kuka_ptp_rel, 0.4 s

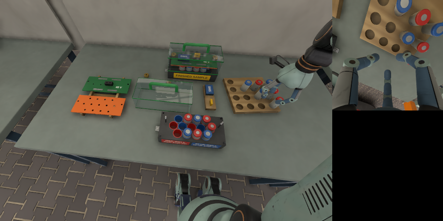R joints 23 13 96 5 62 58, 427 -179 975, -1 1 -100, 12 -99 -1, 45, tips 0 -30 146, 26 15 146, -27 15 146. Torso joints 184. Base. Camera 45 218 1417, 50 6 -86, 12 -99 0

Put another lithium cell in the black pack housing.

PTP_REL {A1 5.72, A2 8.28, A3 -10.20, A4 0.98, A5 2.30, A6 -7.39}
GRIP(45.2)
